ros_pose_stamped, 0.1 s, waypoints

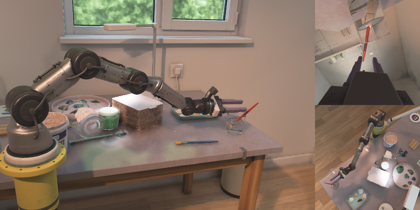R 693 -417 144, 67 -74 -4, 67 58 45, 32. Camera -459 -617 541, 83 43 -34, 47 -88 4
pose: {position: {x: 0.6934, y: -0.4169, z: 0.1441}, orientation: {x: 0.437, y: 0.571, z: -0.127, w: 0.683}}
gripper: {position: 0.0320}

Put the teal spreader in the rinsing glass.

pose: {position: {x: 0.6745, y: -0.3946, z: 0.1551}, orientation: {x: 0.473, y: 0.568, z: -0.102, w: 0.665}}
